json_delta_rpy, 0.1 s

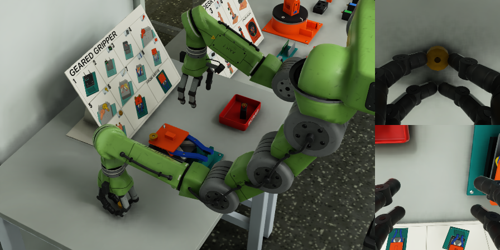R 549 -173 990, 1 1 -100, 0 100 1, 80, tips 18 -48 147, 18 48 147, -18 48 147, -18 -48 147. L 573 234 867, 0 0 -100, -100 2 0, 20, tips 18 17 146, 18 -18 146, -18 -7 144, -18 9 143. Base. Camera -108 1068 2130, 36 -65 -67, -88 -48 0

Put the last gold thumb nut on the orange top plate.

{"right": {"position": {"x": -7.9, "y": -20.8, "z": 0.4}, "grip": 0.64}, "left": {"grip": 0.04, "thumb": {"thumb_x": 0.0, "thumb_y": -1.0, "thumb_z": 0.0}, "index": {"index_x": 0.0, "index_y": 1.7, "index_z": -1.0}, "middle": {"middle_x": 0.0, "middle_y": 1.6, "middle_z": -0.2}, "ring": {"ring_x": 0.0, "ring_y": -1.4, "ring_z": 0.0}}}
